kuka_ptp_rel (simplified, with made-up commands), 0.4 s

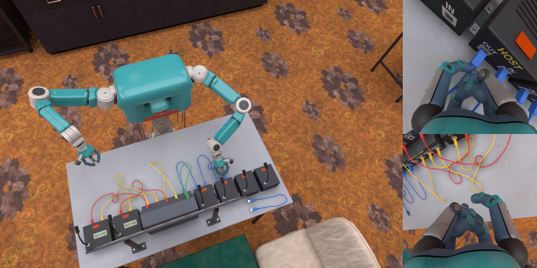R joints 87 118 -78 130 -72 63 6, 356 -412 291, 38 18 -91, -82 -38 -42, 0, tips 0 18 95, 11 0 123, 0 -16 67, -12 0 123. L joints 58 51 -76 100 -149 69 75, 556 261 33, 60 14 -78, 80 -6 60, 0, tips 0 -18 95, 7 0 120, 0 16 67, -7 0 120. Torso joints 502. Base. Camera 1049 -81 1659, -44 16 -88, 33 94 1

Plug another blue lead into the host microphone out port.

R: PTP_REL {A1 -0.09, A2 -0.46, A3 -0.06, A4 -0.39, A5 -0.11, A6 0.02, A7 0.04}
L: PTP_REL {A1 0.68, A2 -1.49, A3 0.25, A4 -3.95, A5 1.11, A6 -1.69, A7 -1.94}
